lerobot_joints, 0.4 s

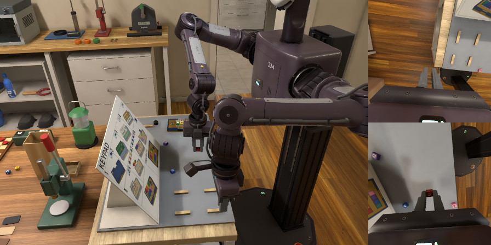R joints 111 9 -117 107 -62 14 115, 399 6 78, 0 0 -100, -95 33 0, 17. L joints 141 63 -139 103 -84 19 -68, 450 386 190, 0 0 -100, -18 -98 0, 10. Torso joints 686. Base. Camera 668 855 800, -20 -81 -56, -96 26 -3
{"right_j1.pos": 111.2, "right_j2.pos": 9.0, "right_j3.pos": -116.8, "right_j4.pos": 106.5, "right_j5.pos": -61.6, "right_j6.pos": 13.5, "right_j7.pos": 115.1, "right_grip.pos": 15, "left_j1.pos": 141.0, "left_j2.pos": 63.0, "left_j3.pos": -138.6, "left_j4.pos": 103.0, "left_j5.pos": -84.0, "left_j6.pos": 19.5, "left_j7.pos": -68.4, "left_grip.pos": 9, "t1.pos": 685.6, "forward.pos": 0.0, "left.pos": 0.0, "turn_left.pos": 0.0}

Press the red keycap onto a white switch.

{"right_j1.pos": 120.2, "right_j2.pos": 23.6, "right_j3.pos": -126.7, "right_j4.pos": 121.2, "right_j5.pos": -56.3, "right_j6.pos": 11.7, "right_j7.pos": 73.5, "right_grip.pos": 0, "left_j1.pos": 141.1, "left_j2.pos": 63.0, "left_j3.pos": -138.6, "left_j4.pos": 102.9, "left_j5.pos": -84.1, "left_j6.pos": 19.5, "left_j7.pos": -68.5, "left_grip.pos": 9, "t1.pos": 684.7, "forward.pos": 0.0, "left.pos": 0.1, "turn_left.pos": 0.0}
